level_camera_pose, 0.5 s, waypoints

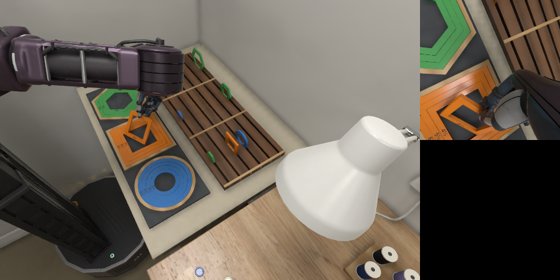R -228 623 548, -34 75 -57, 48 66 58, 2, tips 13 30 104, 21 43 106, 6 46 105, -8 35 47, -18 35 43. Base. Camera 1567, -1 82 58, 100 1 0
R443656387466575443548566558002t500500500i500500500m500500500r500500500l500500500 B500500500

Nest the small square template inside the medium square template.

R444657383454575453561566544000t505514495i498496498m499495497r499501500
